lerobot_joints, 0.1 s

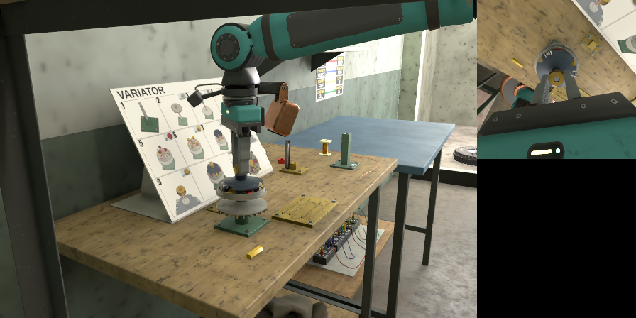R joints 19 -5 106 0 79 135, 575 -172 131, 1 0 -100, 45 -90 0, 29. Camera 455 563 344, 16 -95 -26, -99 -16 -2
{"j1.pos": 18.6, "j2.pos": -5.2, "j3.pos": 106.1, "j4.pos": 0.2, "j5.pos": 78.6, "j6.pos": 134.9, "grip.pos": 26}

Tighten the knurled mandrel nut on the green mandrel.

{"j1.pos": 18.6, "j2.pos": -5.2, "j3.pos": 106.2, "j4.pos": 0.0, "j5.pos": 78.6, "j6.pos": 163.4, "grip.pos": 23}
